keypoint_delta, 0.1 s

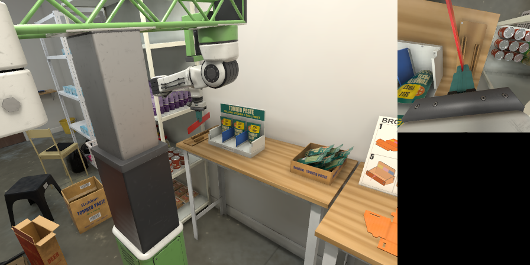R -38 486 1400, 0 100 2, -89 -1 46, 3. Base. Camera 631, -3 38 92, 100 9 0

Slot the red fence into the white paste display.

R506495470499499504505499494 B500500500
